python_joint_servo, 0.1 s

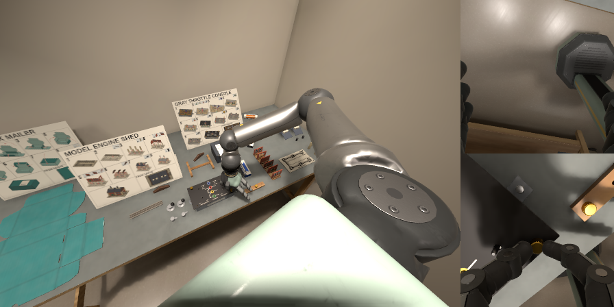R joints 82 51 -113 114 -66 -16 -67, 416 -256 58, 0 -1 -100, -79 -62 1, 8, tips 0 -14 145, 23 92 137, 0 12 146, -23 91 139. L joints 12 145 -25 128 -48 37 -146, 317 483 384, 0 0 -100, 0 -100 0, 126, tips 0 76 145, 23 -74 147, 0 -74 147, -23 -74 147. Torso joints 867. Base. Head -34 49. Camera 118 -44 741, 54 -37 -75, -57 -82 0
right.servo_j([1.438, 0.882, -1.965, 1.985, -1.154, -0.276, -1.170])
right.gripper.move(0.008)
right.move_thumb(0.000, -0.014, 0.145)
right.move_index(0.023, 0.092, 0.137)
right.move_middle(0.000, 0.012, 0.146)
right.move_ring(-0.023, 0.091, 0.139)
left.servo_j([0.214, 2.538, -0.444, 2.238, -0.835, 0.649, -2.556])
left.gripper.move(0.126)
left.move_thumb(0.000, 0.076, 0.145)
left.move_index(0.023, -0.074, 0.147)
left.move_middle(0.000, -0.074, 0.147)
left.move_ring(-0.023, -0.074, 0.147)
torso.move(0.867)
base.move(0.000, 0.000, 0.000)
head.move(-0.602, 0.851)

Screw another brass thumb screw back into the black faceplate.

right.servo_j([1.407, 0.889, -1.925, 1.982, -1.176, -0.291, -0.705])
right.gripper.move(0.000)
right.move_thumb(0.000, -0.006, 0.142)
right.move_index(0.023, 0.085, 0.141)
right.move_middle(0.000, -0.001, 0.141)
right.move_ring(-0.023, 0.086, 0.141)
left.servo_j([0.214, 2.539, -0.443, 2.238, -0.835, 0.649, -2.555])
